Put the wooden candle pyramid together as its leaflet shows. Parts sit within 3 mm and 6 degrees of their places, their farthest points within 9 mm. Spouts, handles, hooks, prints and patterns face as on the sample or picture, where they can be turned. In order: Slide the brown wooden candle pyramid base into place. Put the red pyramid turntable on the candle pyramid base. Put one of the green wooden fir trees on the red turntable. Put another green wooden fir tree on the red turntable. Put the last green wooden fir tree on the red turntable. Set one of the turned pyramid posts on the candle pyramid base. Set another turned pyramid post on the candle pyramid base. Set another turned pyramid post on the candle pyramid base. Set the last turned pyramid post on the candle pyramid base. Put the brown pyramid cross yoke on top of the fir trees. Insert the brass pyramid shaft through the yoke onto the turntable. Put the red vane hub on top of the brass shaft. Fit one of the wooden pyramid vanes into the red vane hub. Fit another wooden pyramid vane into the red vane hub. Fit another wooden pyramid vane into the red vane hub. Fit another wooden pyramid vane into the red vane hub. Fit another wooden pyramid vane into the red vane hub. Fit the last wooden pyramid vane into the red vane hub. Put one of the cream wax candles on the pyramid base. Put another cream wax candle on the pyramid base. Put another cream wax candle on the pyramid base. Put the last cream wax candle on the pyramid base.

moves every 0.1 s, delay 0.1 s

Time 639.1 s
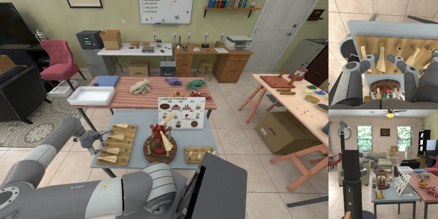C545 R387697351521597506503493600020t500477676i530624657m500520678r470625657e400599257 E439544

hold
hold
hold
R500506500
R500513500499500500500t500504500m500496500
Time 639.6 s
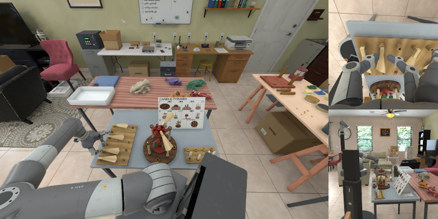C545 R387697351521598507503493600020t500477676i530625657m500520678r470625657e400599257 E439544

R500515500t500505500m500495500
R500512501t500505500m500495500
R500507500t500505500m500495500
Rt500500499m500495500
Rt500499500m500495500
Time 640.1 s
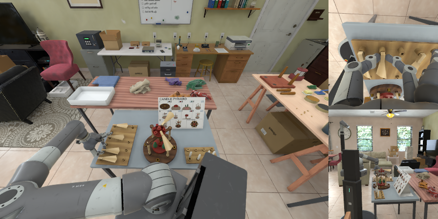C545 R387703351521598506503494600010t500481676i530625657m500514678r470625657e399603258 E439544

R500499500t500505498m500494497r500499501
R500493500t500515494i500495505m500481490r500495505
R500487500t500524489i500493506m500469482r500493506
R501485500t500526488i500493506m500465480r500493506
R500487500i500492506r500490507e502494497
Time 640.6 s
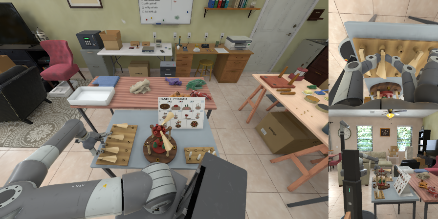C545 R387699351521598506503494600005t500483675i530619662m500512677r470617664e399599258 E439544

R500492500t500524489i500492506m500465480r500493505e500500499
Ri500492506r500495504e500501499
Ri500492505
Ri500492505r500501499
R501498500i500492505
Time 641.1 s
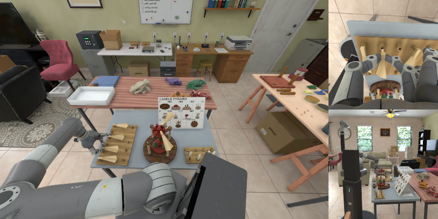C545 R387697351521598506503494600005t500484675i530607670m500512677r470608670e400599257 E439544

R502491501500499500500i500492504r500499501
R506482501500497500500r500496502
R514474502500490500500
R524468504500483499500i500495502r500498501
R533466505500478499500r500497502
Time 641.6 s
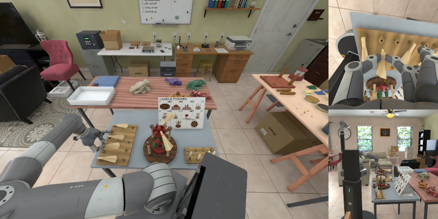C545 R393686352520598509488493599005t500484675i530598675m500512677r470604672e404588255 E439544

R539466507501475500500r500496502e521458491
R542467508501473500500r500497502e525457493
R544470507500473499500
R545472508500473498500r500499500
R545472508501473499500r500500499
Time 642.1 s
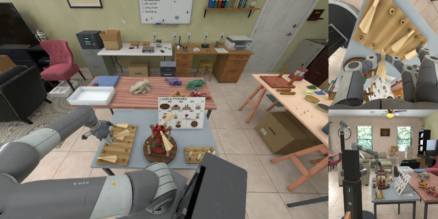C545 R416668356512598518440493580005t500484675i530595676m500512677r470601674e419562253 E439544

R546472508501474499500
R546473508501474499500r500497501e547456509
R546473509501473499500r500495502e552459510
R546473508501473499500e556463510
R544475508501475499500e553471508
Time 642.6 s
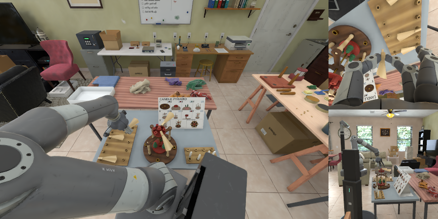C545 R442653361500597523408491539005t500484675i530595676m500512677r470597675e449537259 E439544

R541476508501477499500e546480506
R540476508500477499500e538487503
R542476508500476499500e530491502
R544476509501476499500e525493503
R545476510501475499500
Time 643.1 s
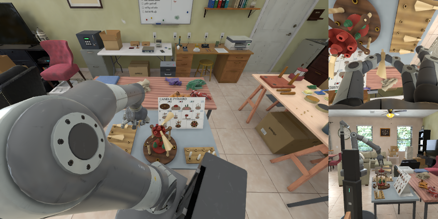C545 R465641365489597522401491493005t500484675i530595676m500512677r470596675e470529261 E439544

R544480509500477499500
R540485509500480499500e508497513
R532494507501485500500e502498515
R525504506501491500500e503498516
R517511504500495499500e504498515
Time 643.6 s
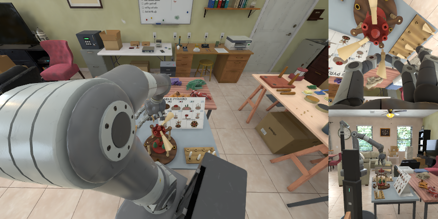C545 R485637368482597518409491460005t500484675i530595676m500512677r470596676e476527269 E439544

R508514502e501499511
R501511501e498500506
hold
R500500500
hold
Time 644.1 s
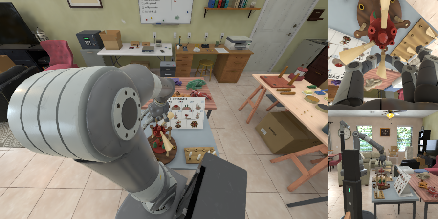C545 R487641369483597517410491458005t500484675i530595676m500512677r470596676e477527273 E439544

hold
hold
R500500500
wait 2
R501501499
R501502498501500501500
R501503498e493501499
R502503498501500500500e492501500
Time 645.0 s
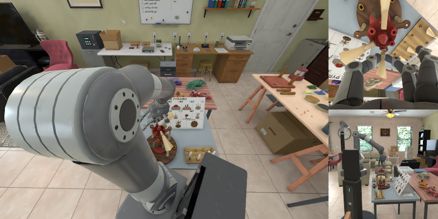C545 R487642368482597518410491458005t500484675i530595676m500512677r470596676e476527273 E439544

R501504499501500500500e497500501
R499505500
R499504501
R500504501
R500505500
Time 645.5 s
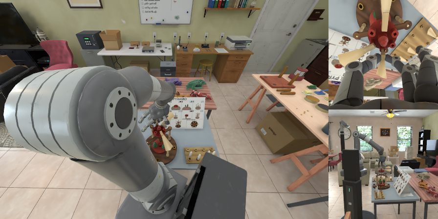C545 R487644368482596519410491458005t500484675i530595676m500512677r470596676e475527273 E439544

R500507500
R500508500
R500509500
R500510499
R501509499
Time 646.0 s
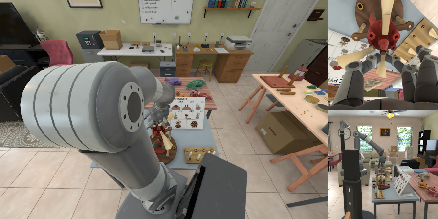C545 R487648368482596519410491458005t500484675i530595676m500512677r470596676e478526276 E439544

R501505500499500500500
R501503501498500499500
hold
hold
hold
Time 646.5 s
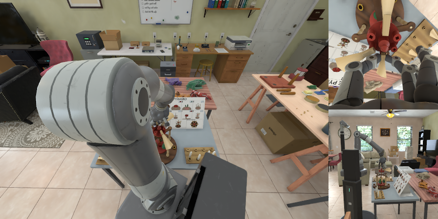C545 R487649369483597518410491458005t500484675i530595676m500512677r470596676e480526278 E439544

R500500499t500521491m500467482r500498501
R500498499t500515494m500477489r500499501
Rt500505498m500492497r500499500
Rt500499500m500501500r500501499
Rt500498500m500502500
Rt500497500m500502500
hold
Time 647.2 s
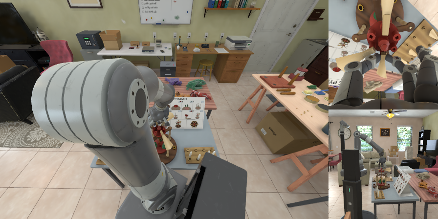C545 R487648369483597517410491458011t500481676i530595676m500515678r470596675e479526277 E439544

hold
Rt500500499
R500498500t500501499
R500492500t500501500i500504498m500502500r500504499
R499485500t500498501i500515492m500505500r500516492
R496477501500502500500t500497501i500520488r500520488
R492472503500505500500i500519488r500518488
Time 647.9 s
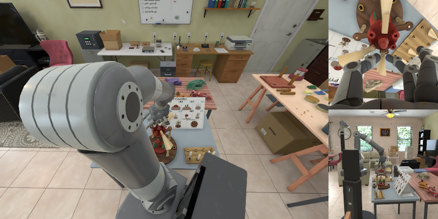C545 R487645368483597518410491458014t500480675i530599674m500517678r470601673e476527275 E439544

R482477507500510500500t500497500i500516489m500502500r500514490
R470487513500516500500r500509493e485504494
R461500517499521500500t500499500i500506495r500506495
R457510518499523500500
R458515517500523500500i500501498r500504496
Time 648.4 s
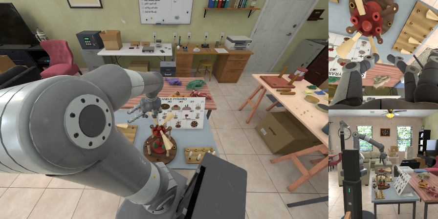C545 R472637375489597521401492486021t500477676i530623659m500521678r470622660e465529272 E439544

R461517515501521500500i500504496
R462519516501521500500i500503497e461515512
R459522518501524500500i500503497e445525513
R456525519500525501500i500503497e438534513
R455526518500525501500i500503497e438541512
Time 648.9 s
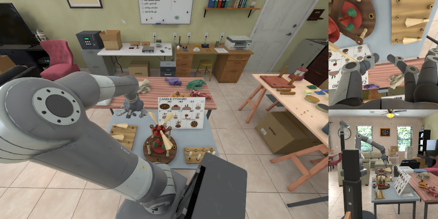C545 R450647384500597523405493530021t500477676i530620661m500521678r470622659e440541280 E439544

R457526518501526501500i500503497
R456526518501526501500i500503497
R456526519500525501500i500506495
R456526519500525501500i500507494r500504496e460553516
R456527519500526501500i500508493
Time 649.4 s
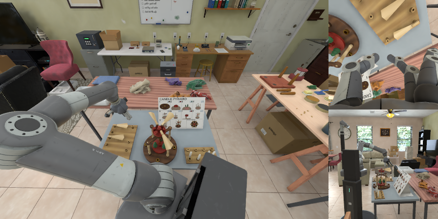C545 R426661395511597520431493572021t500477676i530620661m500521678r470622659e412568287 E439544

R456527519500526501500i500503497
R458527519500525501500
R459529519501525501500e485549526
R460531518501525501500e490548528
R464532516500524501500e496544530
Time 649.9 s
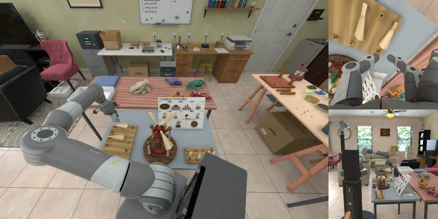C545 R402677405520597512475493597021t500477676i530624657m500521678r470622659e402596302 E439544

R471532514500520501500e500538529
R479533510501514502500e500533521
R486530506501508502500
R494523503
R499514502
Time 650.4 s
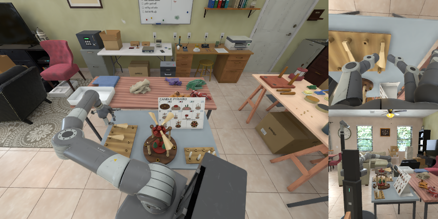C545 R390694410522597506503493600021t500477676i530624657m500521678r470622659e402612312 E439544

hold
hold
hold
R500500500
hold
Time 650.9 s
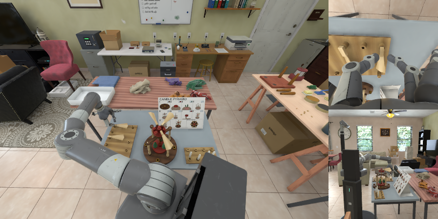C545 R390697410521598506503493600021t500477676i530624657m500521678r470622659e402613312 E439544

hold
R499506499
R499513499t500504500m500496500r500503497
R500515500m500495500
R500512500t500504500
R500507500t500504500m500495500r500503497
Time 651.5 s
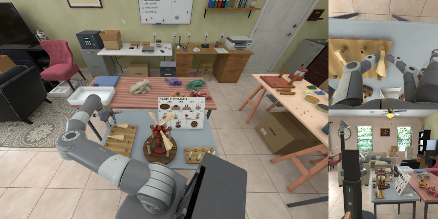C545 R389703410521598506503493600014t500480676i530624657m500517678r470621660e402616312 E439544

R500502500t500504500m500495500
Rt500499500m500495500
R500498500t500501500m500499500
R500493500t500509496i500497503m500486493r500502498
R500488500t500520492i500493506m500473486r500499501
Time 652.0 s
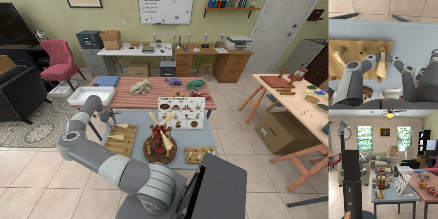C545 R389702410521598506503493600009t500481676i530624657m500513678r470620661e402616312 E439544

R500485500t500525488m500464479r500495504
R500486500i500492506m500466480r500493505
R500492500i500492506m500465480r500492506
Ri500492506r500492506
R500500500i500492505r500492505
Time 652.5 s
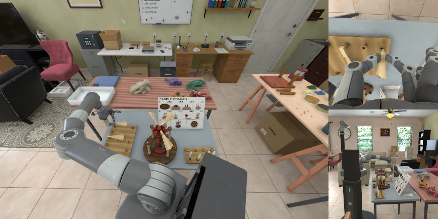C545 R389697410521598506503493600005t500484675i530613667m500512677r470611668e402612312 E439544

Ri500492505r500495503
R500498500i500492505r500498501
R500491500i500492505r500496502
R500480500500502500500e500495500
R501467500500509500500e503488502
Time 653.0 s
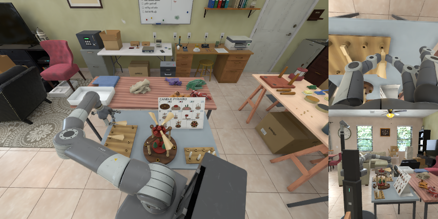C545 R389693410521598506504493600005t500484675i530601674m500512677r470603673e402611312 E439544

R502458499500515499500i500498501r500496502e505483506
R506451498499519499500e507481508
R510450495499522500500r500496502
R515451492500524500500
R521453488500524499500
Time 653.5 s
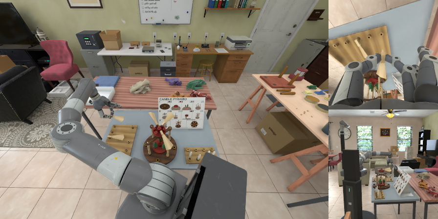C545 R393669408522598499536493593005t500484675i530599675m500512677r470599675e404602313 E439544

R526458484499524499500i500499500r500498501
R532463482499524499500e503480491
R537469479499524499500e502482488
R540475476499523499500i500497501r500498500e501483486
R543481475498523499500e501486486
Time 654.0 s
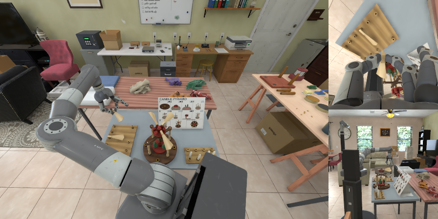C545 R409648398520597490573492568005t500484675i530598675m500512677r470597676e406589308 E439544

R544485474498524499500
R545487474499524499500r500499500
R546488473499524499500
R546489473498524499500e502491492
R546490474498523499500
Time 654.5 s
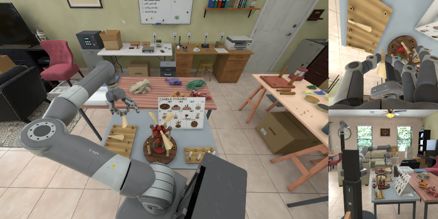C545 R436640382512597481597493524005t500484675i530595676m500512677r470594676e407581299 E439544

R546490474498523499500
R546489473499524499500
R546489473499524499500e504493501
R546490473498523499500e505494505
R547492473498523499500
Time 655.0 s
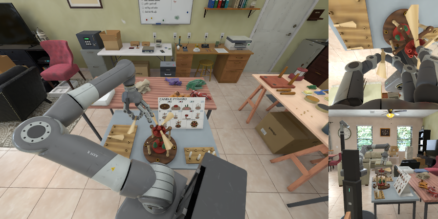C545 R458634368503597477598493484005t500484675i530595676m500512677r470594676e409577298 E439544

R547494472499523499500
R544498474499522499500
R539504476498519499500
R532512481498513499500
R523518487499508499500
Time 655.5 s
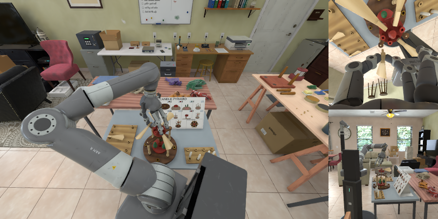C545 R482634353493597476583492445005t500484675i530595676m500512677r470594676e412574306 E439544

R512519493
R504516498
R500509499
hold
R500500500
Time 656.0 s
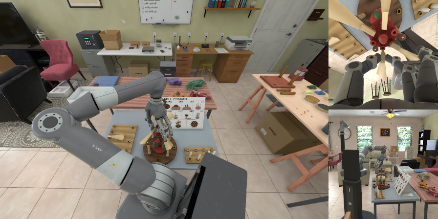C545 R485641352493597475582491443005t500484675i530595676m500512677r470594676e412579309 E439544

hold
hold
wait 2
R501501501
R501502502499500500500
R501502502498500500500
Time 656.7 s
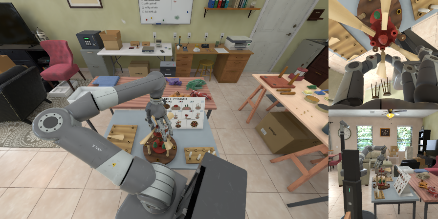C545 R486641352493597475582491443005t500484675i530595676m500512677r470594676e411579310 E439544

R501502501498500500500
R500504500
R499505499e498506503
R499505499e498507503
R500504500
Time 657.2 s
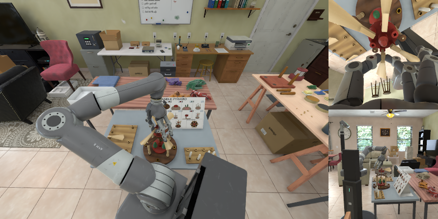C545 R486644352493596473582490443005t500484675i530595676m500512677r470594676e412581311 E439544

R500505500
R500507500
R500509500
R500510500
R500509500
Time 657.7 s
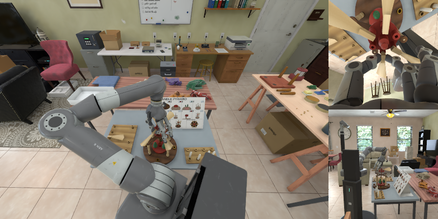C545 R486647352493596473582490443005t500484675i530595676m500512677r470594676e411583313 E439544

R500508500
R500505498501500501500
R500503497503500501500
hold
R500502500501500500500
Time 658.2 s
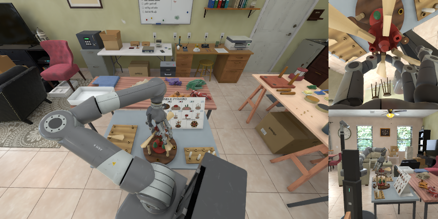C545 R486649352492597476582492443005t500484675i530595676m500513677r470594676e410585312 E439544

hold
hold
R499500499t500521490i500499500m500467482
R499498500t500515494m500476489
R500498500t500505498m500491497
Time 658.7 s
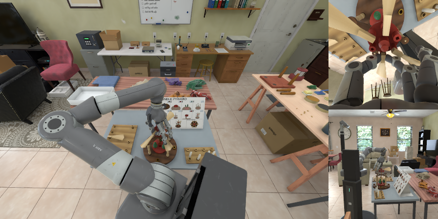C545 R485648351492597476582492443006t500484675i530594676m500513677r470594676e409585312 E439544

Rt500499500i500501500m500501500
Rt500498500m500502500
Rt500498499m500502499
hold
Ri500502499m500502500r500502499
Rt500499500m500501500
R500499500i500503498m500501500r500504498
R500493500t500500501i500515492m500502500r500516492
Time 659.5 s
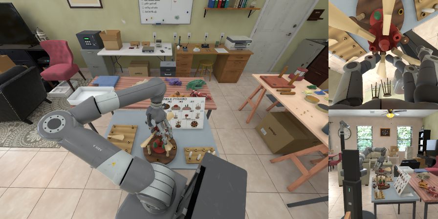C545 R485648351492597476582492443013t500481674i530597675m500517677r470596675e410584312 E439544

R500485500t500497501i500519488m500504500r500520489
R498477499500498500500t500497501i500519488m500504501r500516490
R493473499500495500500i500514489r500514489
R481478497500490500500i500510493r500510492
R470487495500484500500i500506495r500508494
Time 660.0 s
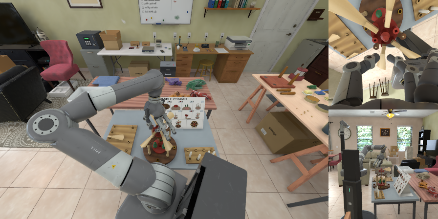C545 R481637351494597476586493450019t500478676i530621660m500521678r470620660e410576303 E439544

R459499494500478500500t500499500r500504497e488503457
R453510493500474500500i500501499
R452518493500472500500i500501499
R453521492500472501500
R454524493500473501500
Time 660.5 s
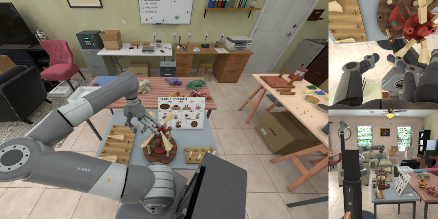C545 R457642347507597477600492497020t500477676i530624657m500521678r470624657e404581277 E439544

R454525493500473501500
R455526493501472501500e495521464
R455526492501473501500e496523466
R455526492501473501500e499520468
R455525493501472501500e501518471
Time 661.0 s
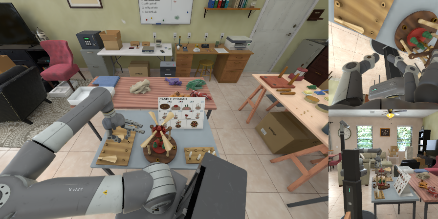C545 R434655344517597483590492544020t500477676i530625657m500521678r470624657e401590261 E439544

R456525493500473501500e501518474
R456526493500473501500e501518477
R456527493501472502500e502518478
R456527493501472502500e502519481
R458528493500473501500
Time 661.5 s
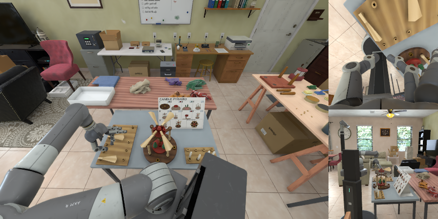C545 R407672340523597495549493587020t500477676i530625657m500521678r470624657e402603245 E439544

R459530493500473501500
R464531494501475502500
R470531495501478502500
R477531497500483502500e500520494
R485530499500489501500e499522497
